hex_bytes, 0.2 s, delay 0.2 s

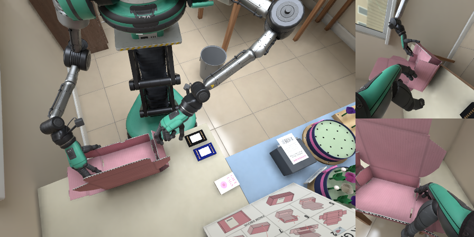R -313 794 186, 44 90 7, 21 -2 -98, 96, tips 15 -15 122, 22 102 126, 3 107 125, -12 99 121, -28 97 106. L -19 712 254, 4 86 -51, 98 7 19, 60, tips 15 -10 125, 24 -85 126, 7 -85 125, -10 -40 66, -21 -39 60. Base. Camera 1605, 1 90 43, 100 -1 0

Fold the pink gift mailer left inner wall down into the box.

80080080080080080000080080080080080080080080080080080080080080080080F7508738637FC7C6600800800800800800800800800800800800800800800800800800800
